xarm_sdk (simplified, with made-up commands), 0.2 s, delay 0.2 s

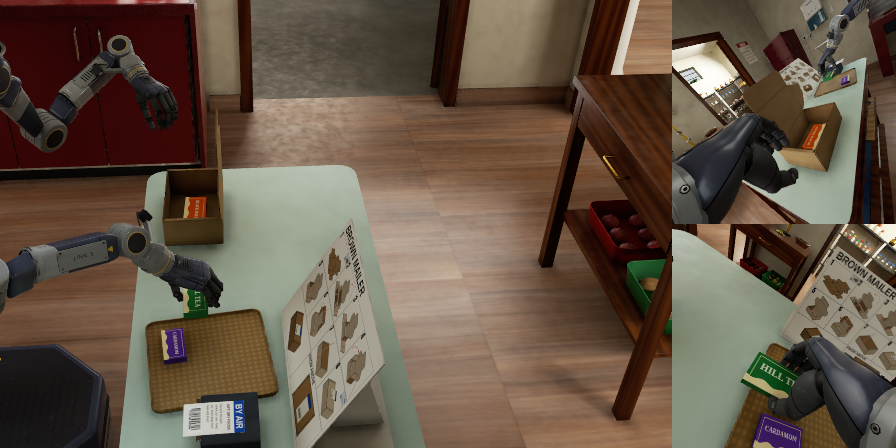R 552 -239 842, 3 16 -99, 100 4 3, 47, tips 15 15 124, 21 77 125, 4 77 125, -13 77 122, -28 90 109. L 448 368 914, 18 -42 -89, -58 69 -44, 36, tips 15 -21 125, 21 -72 125, 4 -72 125, -13 -72 121, -28 -75 109. Base. Camera 643 -1589 2054, 12 79 -60, 99 -13 4
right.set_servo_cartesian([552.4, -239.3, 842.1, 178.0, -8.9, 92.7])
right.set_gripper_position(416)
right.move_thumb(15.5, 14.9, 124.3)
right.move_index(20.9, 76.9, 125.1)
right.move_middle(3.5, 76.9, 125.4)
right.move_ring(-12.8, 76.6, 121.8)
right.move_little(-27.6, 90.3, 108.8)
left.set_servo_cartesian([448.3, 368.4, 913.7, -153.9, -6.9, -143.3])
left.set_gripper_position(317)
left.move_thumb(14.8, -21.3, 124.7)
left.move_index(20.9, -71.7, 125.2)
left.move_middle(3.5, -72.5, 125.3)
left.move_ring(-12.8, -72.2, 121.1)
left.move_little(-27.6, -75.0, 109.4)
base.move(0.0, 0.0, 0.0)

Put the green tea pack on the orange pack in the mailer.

right.set_servo_cartesian([533.0, -124.5, 863.7, 177.7, -9.1, 89.9])
right.set_gripper_position(284)
right.move_thumb(15.0, 29.8, 122.2)
right.move_index(20.9, 69.1, 124.1)
right.move_middle(3.7, 72.3, 124.5)
right.move_ring(-12.6, 74.6, 121.5)
right.move_little(-27.5, 90.4, 108.9)
left.set_servo_cartesian([448.3, 368.7, 913.1, -154.0, -6.9, -143.3])
left.set_gripper_position(318)
left.move_thumb(14.9, -20.7, 124.4)
left.move_index(20.9, -71.9, 125.2)
left.move_middle(3.6, -72.5, 125.3)
left.move_little(-27.6, -75.4, 109.4)
base.move(0.0, 0.2, 0.0)
